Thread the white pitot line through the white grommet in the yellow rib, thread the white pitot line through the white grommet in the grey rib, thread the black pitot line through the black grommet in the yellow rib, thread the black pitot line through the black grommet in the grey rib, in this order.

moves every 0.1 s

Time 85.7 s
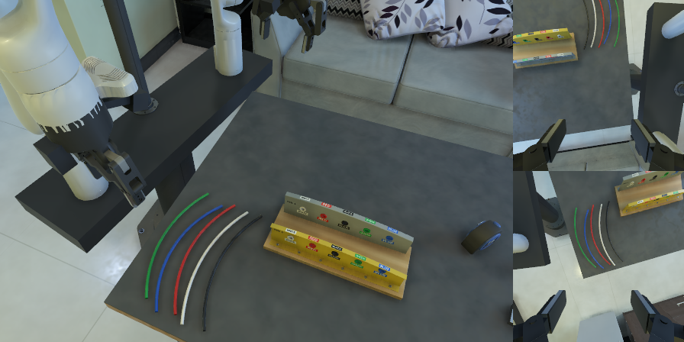C550 R448609335510600501578493438086e396526399 L513602421493600495414496552085e493539497

R500500500500500500460
R501502500500500500460
R501504500501499499460
R503513501503498498500
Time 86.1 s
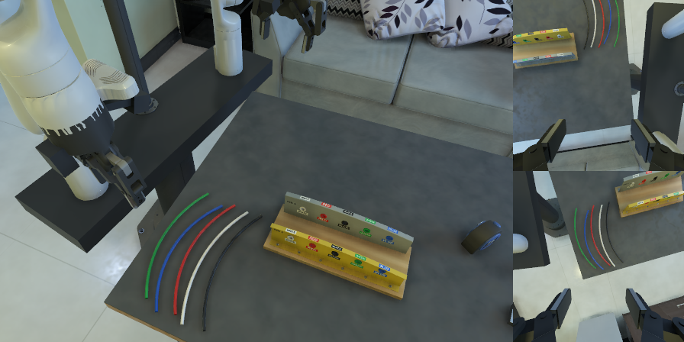C550 R449610335511599502578493438068e397526398 L513602421493600495414496552085e493539497

R506523500505496497460
R509535501508494495464
R511542501510493493500
R512547501511492492500
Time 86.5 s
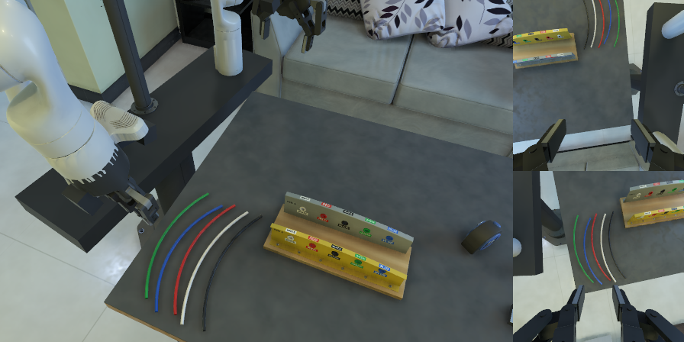C550 R453627335518597517584494446034e403528391 L513602421493600495414496552085e493539497

R513549501511492492500
R512549500510492491500
R512549501510492490500
R511547501510493491500
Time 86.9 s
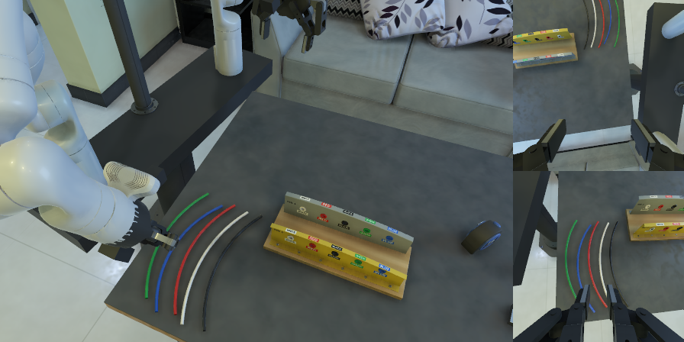C550 R459649336526590535589491455024e413535374 L513602421493600495414496552085e493539497

R511543501509494491500
R509534500506495492500e513521466
R505524500504497495500
R503513500502498497500
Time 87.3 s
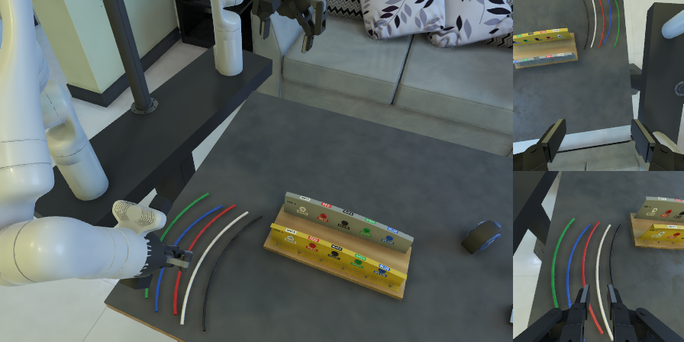C550 R462662336532584545591487461024e420544358 L513602421493600495414496552085e493539497

R502505499
R501501500
hold
hold
hold
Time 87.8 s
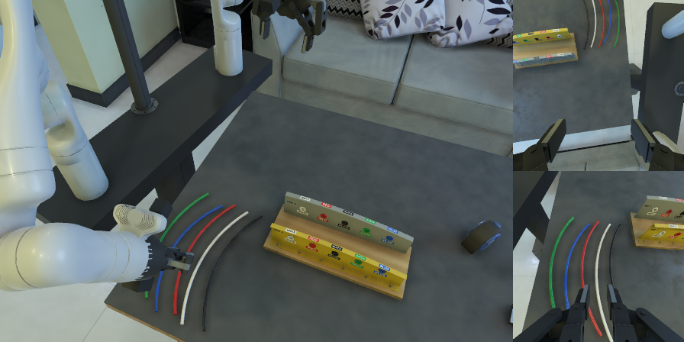C550 R463663336532584545591486461024e420545357 L513602421493600495414496552085e493539497

R501502502500500501500
R502505504
R505512508501500503500
R507520511501501506500
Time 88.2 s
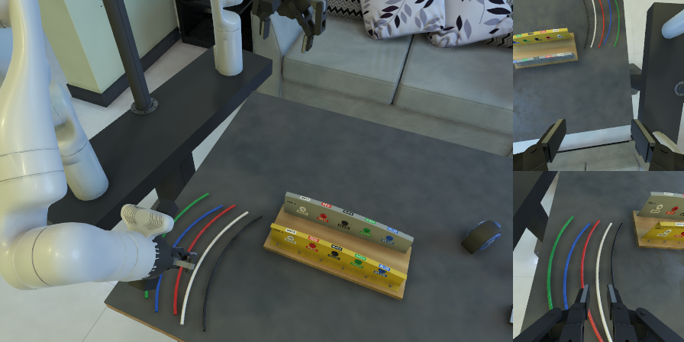C550 R464667338529584545591490461024e422545357 L513602421493600495414496552085e493539497

R510525515501501507500
R510526516500500507500
R509524514500500506500
R507521511500500504500
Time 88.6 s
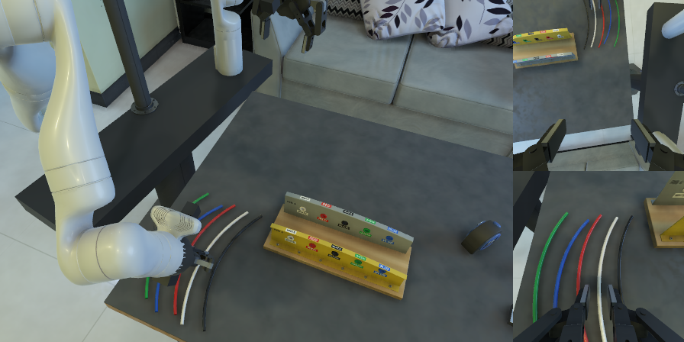C550 R468678345521586546592499460024e430550356 L513602421493600495414496552085e493539497

R504514505
R502509504500500501500
R500504501
hold
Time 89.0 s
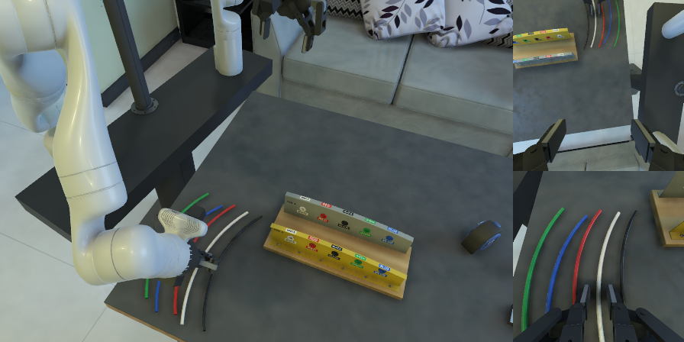C550 R469682346520587546592500460024e433552356 L513602421493600495414496552085e493539497

hold
hold
R500500500500500500476
hold
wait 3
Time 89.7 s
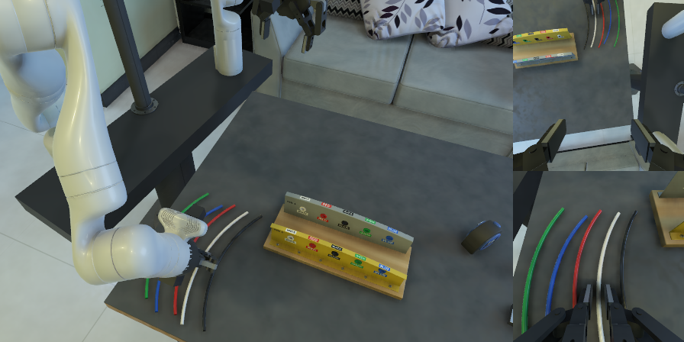C550 R469682346520587546592500460011e433552356 L513602421493600495414496552085e493539497

hold
hold
hold
R500498499
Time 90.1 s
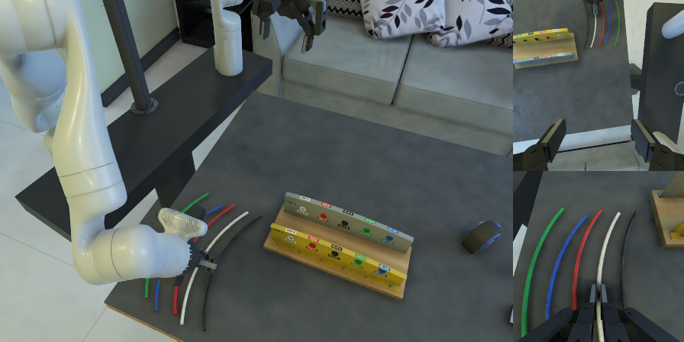C550 R469682346520587546592500460005e433552356 L513602421493600495414496552085e493539497

R499496498
R498489495e498496504
R497481492e495493506
R497475488500501499500e491491506
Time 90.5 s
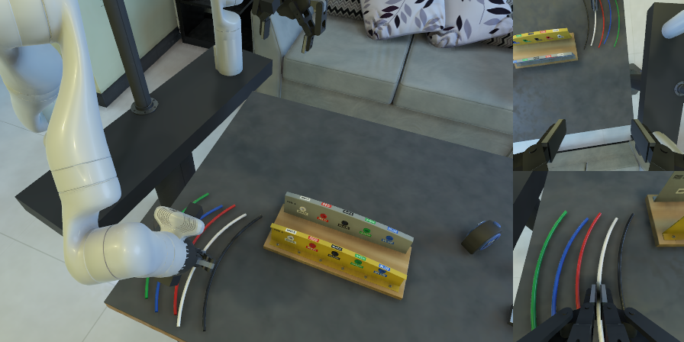C550 R468677344520587546592500460005e431550357 L513602421493600495414496552085e493539497

R496474485500503498500
R498478482500506497500
R502485480499510496500
R505491480499513494500
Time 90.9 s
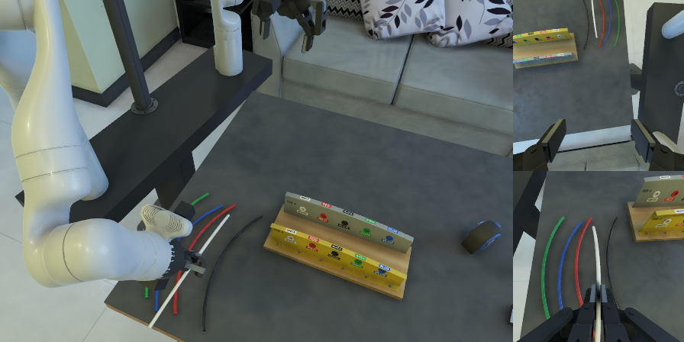C550 R468667336528586543587496452005e426547358 L513602421493600495414496552085e493539497

R506493480499515492500
R505495483500516492500
R505495488500515492500
R505495495499515492500
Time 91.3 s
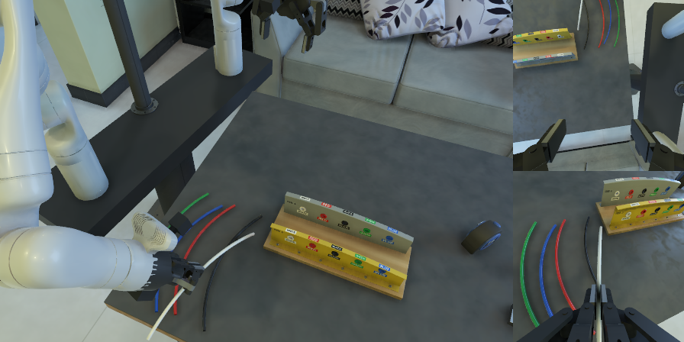C550 R470665329546582534573487433005e419545357 L513602421493600495414496552085e493539497

R504496501498516492500
R503498505499515492500
R505498506499514493500
R508501503500512494500
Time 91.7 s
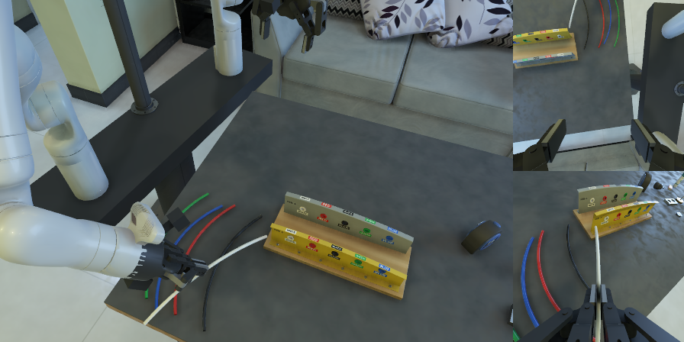C550 R472663330562576520554478419005e413540361 L513602421493600495414496552085e493539497

R514505501500508496500
R517509496500504497500e511507494
R520510493500502499500e514509492
R519510489e512510490
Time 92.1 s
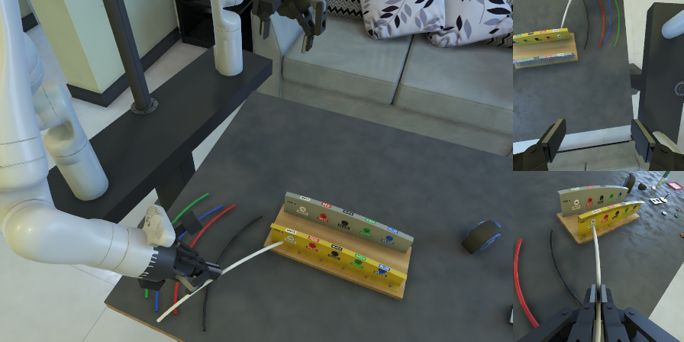C550 R479667328566573515546476414005e416542358 L513602421493600495414496552085e493539497

R517507488e511509491
R514507488e511509492
R514508489e511509492
R512509490499499501500e509509492
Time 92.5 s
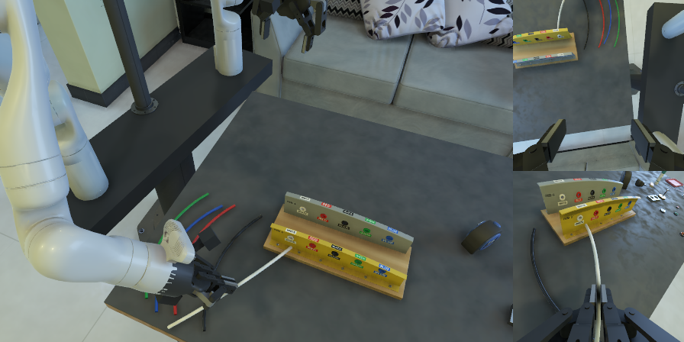C550 R486670323566573515546477414005e421547354 L513602421493600495414496552085e493539497

R511509492e508508493
R509508495e507507495
R506506498499499500500
R503503498
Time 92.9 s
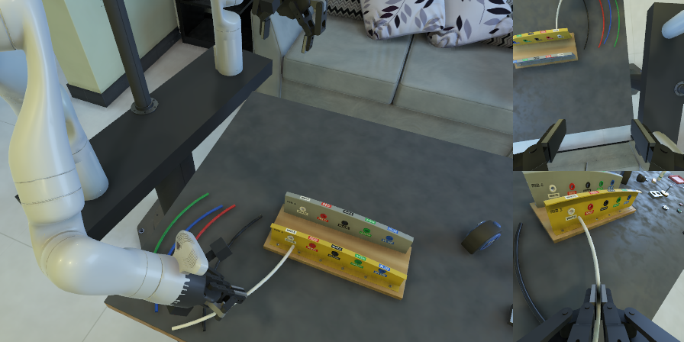C550 R490674321565574516548476415005e424550352 L513602421493600495414496552085e493539497

hold
R500501500
hold
hold
R498500501
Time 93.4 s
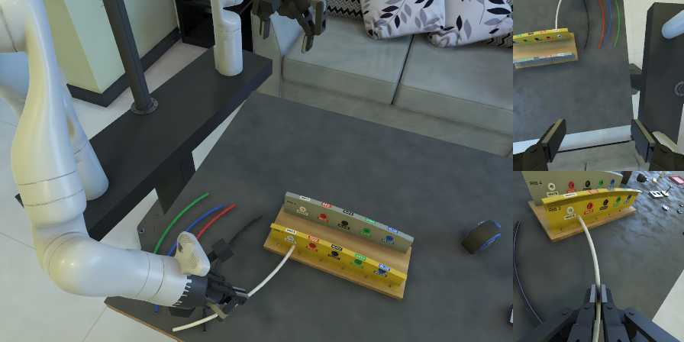C550 R491674321565574516548476416005e425550351 L513602421493600495414496552085e493539497

R497500502501501499500
R495500502
R494500503501500499500
R496500503501500499500
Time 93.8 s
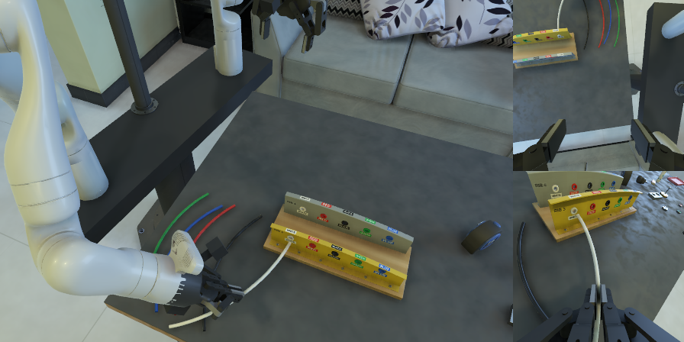C550 R488674322566573516547476415005e423550351 L513602421493600495414496552085e493539497

hold
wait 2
R500500501
R501500503
R502500504
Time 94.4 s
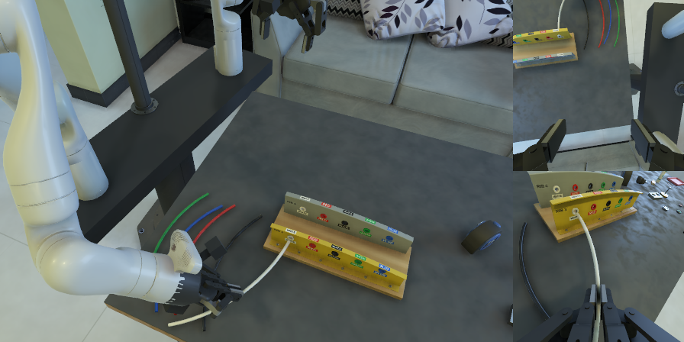C550 R488674322566573516547476415005e423550351 L513602421493600495414496552085e493539497

R503500505
R502500505
R502500505
R501500504
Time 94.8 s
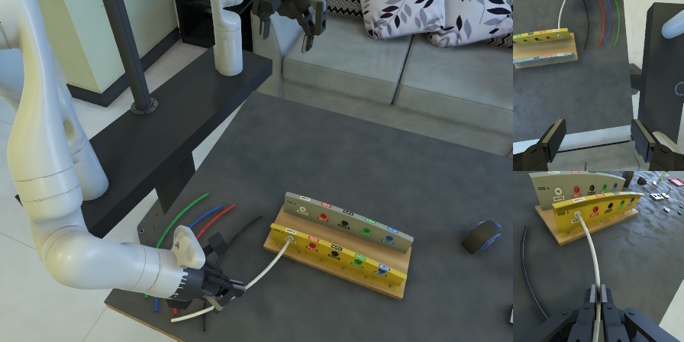C550 R489674325566573516547476415005e423549352 L513602421493600495414496552085e493539497

R501500503
hold
hold
hold
R502499500500499500500
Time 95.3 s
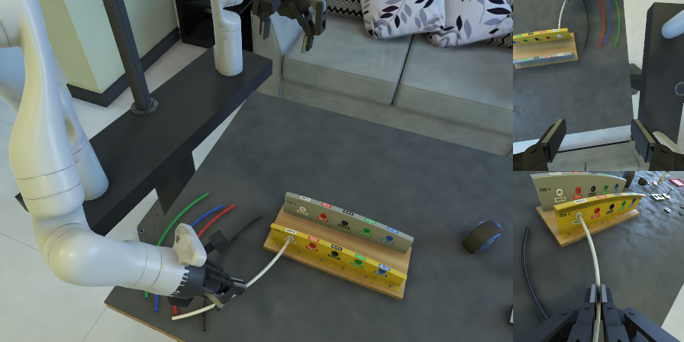C550 R490674325566573516547476415005e423549352 L513602421493600495414496552085e493539497

R505499502499498501500
R509498505498495502500
R514495507498493503500
R517495508498490503500
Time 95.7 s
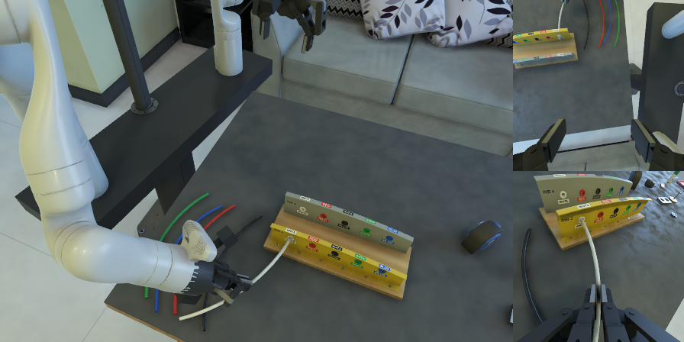C550 R493673327563575519553476419005e426549354 L513602421493600495414496552085e493539497

R519497511499488502500
R518500512501490500500
R515501512503492498500
R510502511503494497500
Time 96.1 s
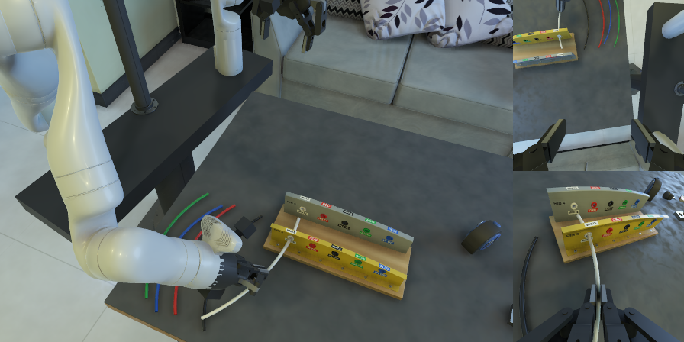C550 R501672332559575529565477428005e431552354 L513602421493600495414496552085e493539497

R506501507502497497500
R503500504502499498500
R501500502501500499500
hold
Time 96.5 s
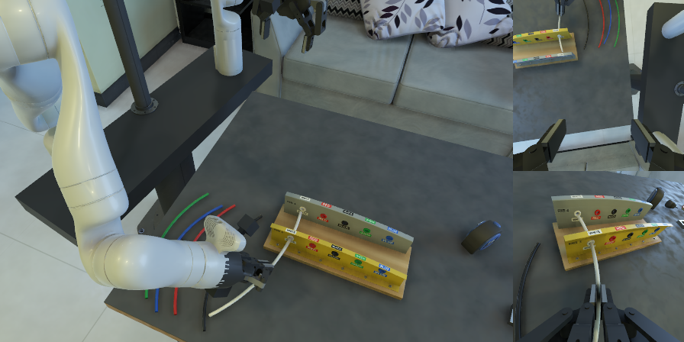C550 R503673334560573533567477429005e431553352 L513602421493600495414496552085e493539497

R500500500
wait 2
R501500501
R501500503
R502499505
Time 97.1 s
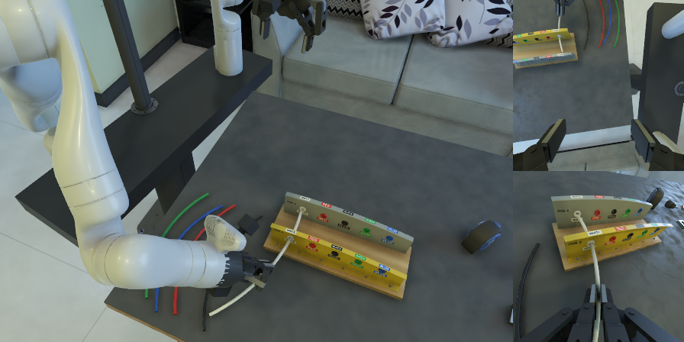C550 R503673335560573533567477429005e431553352 L513602421493600495414496552085e493539497

R503499505
R503500505
R502500505
R501500504
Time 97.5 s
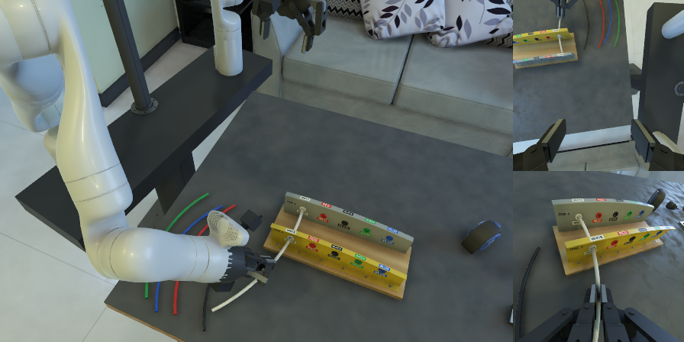C550 R504673337561573533567476429005e431553353 L513602421493600495414496552085e493539497

R501500502
R501500501
hold
hold
hold
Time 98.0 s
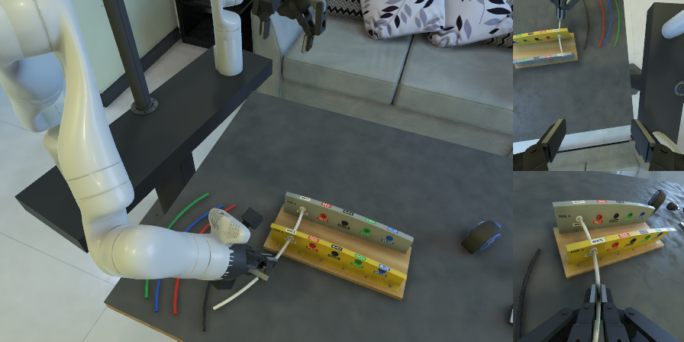C550 R505672338561573533567476429005e431552354 L513602421493600495414496552085e493539497

R501500501500499500500
R502500502500498500500
R506500506500496500500
R509499509500494500500
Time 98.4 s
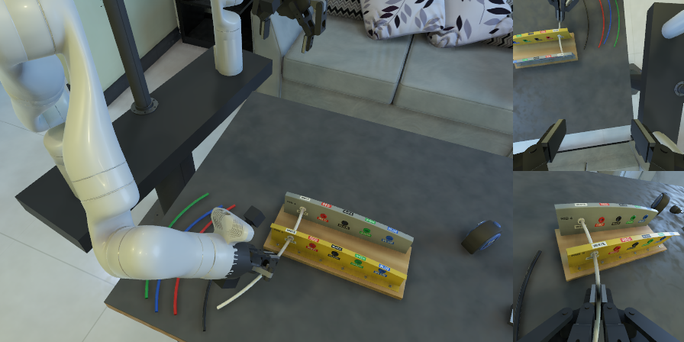C550 R507672340559572536570476432005e432553353 L513602421493600495414496552085e493539497

R511498512499492501500
R512497513499492501500e512503507
R512498515499492501500e512503507
R510499513499493501500e510503505
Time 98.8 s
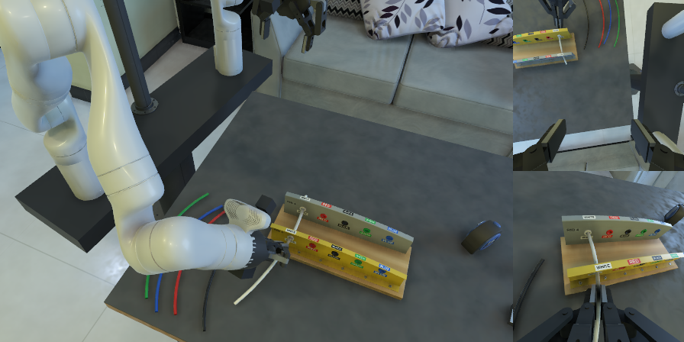C550 R512671345553574541578476442005e437554356 L513602421493600495414496552085e493539497

R507499509500495500500e506503503
R504499506500497500519
hold
R501500501500499500500
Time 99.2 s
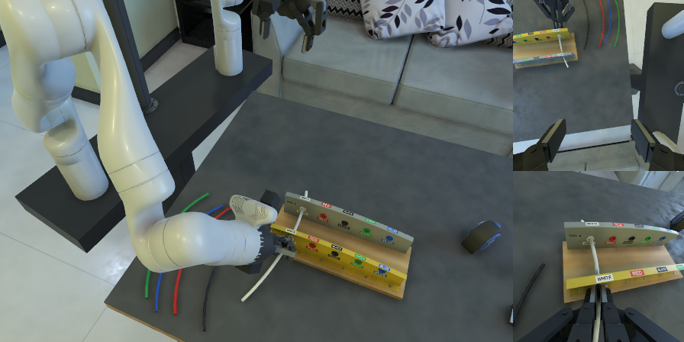C550 R513671348551574543580476445005e439555357 L513602421493600495414496552085e493539497

hold
R500500500
hold
hold
hold
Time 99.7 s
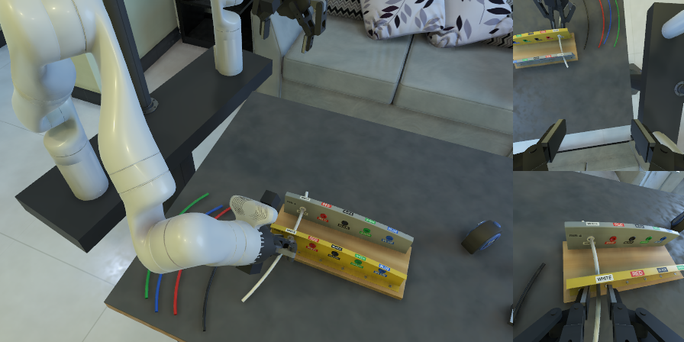C550 R513671348551574543580476445024e439555357 L513602421493600495414496552085e493539497

R499498499
R497496498
R494491495
R489488492
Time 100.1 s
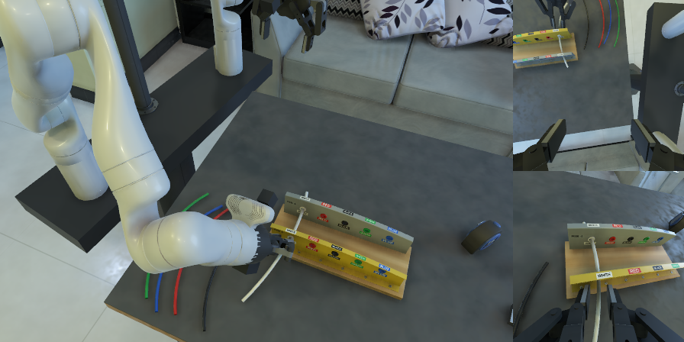C550 R511668346551574543580476445024e438554357 L513602421493600495414496552085e493539497

R481485488499499501500
R473486487499498502500
R465490487499496503500
R458496487498495505500
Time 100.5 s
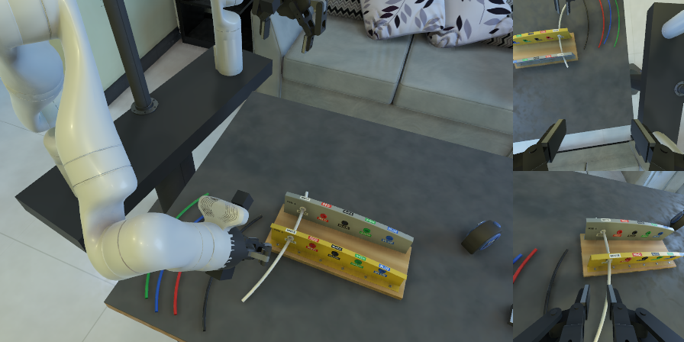C550 R498663340547577543583478449024e431550357 L513602421493600495414496552085e493539497

R454499487498494506500
R453501488498493506500
R454502488498493506500e493498497
R460500491499494505500e495499498
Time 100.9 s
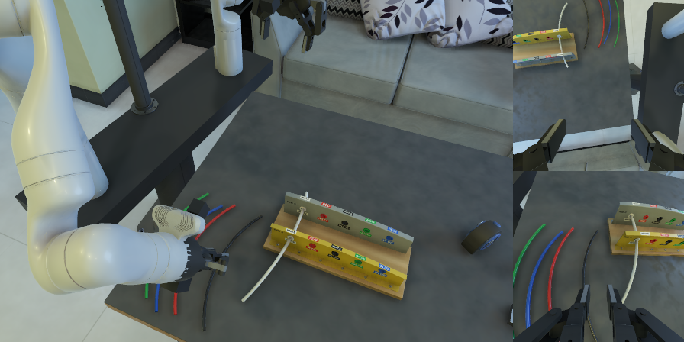C550 R477663335536582545589483458024e426548356 L513602421493600495414496552085e493539497

R471501493500496504500
R481501495500497503500
R491501498
R497500499
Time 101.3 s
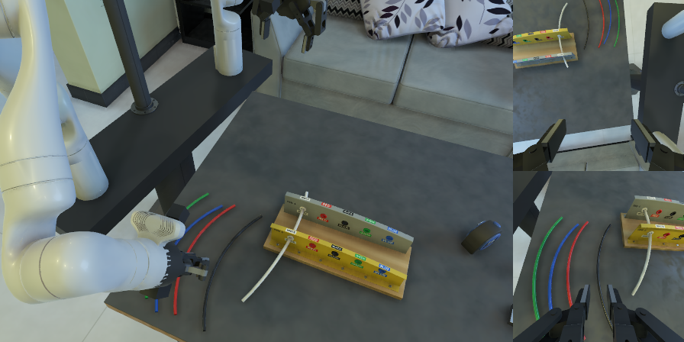C550 R470663333533583545591486461024e424548355 L513602421493600495414496552085e493539497

hold
hold
hold
R501503502
R503506504500500502500
